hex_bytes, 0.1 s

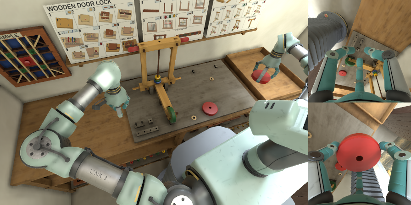R 707 719 706, 3 100 -9, 31 -10 -95, 104, tips 0 -61 147, 52 29 146, -52 29 147. L -149 614 376, 0 100 0, -96 0 28, 28, tips 0 22 146, 19 -11 146, -19 -11 146. Base. Camera 1780, 1 83 56, 100 -2 0

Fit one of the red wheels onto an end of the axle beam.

7F48067F780080080060180080080080080080080080080080A809802800800800CF08008008008008008008008008008037D7818
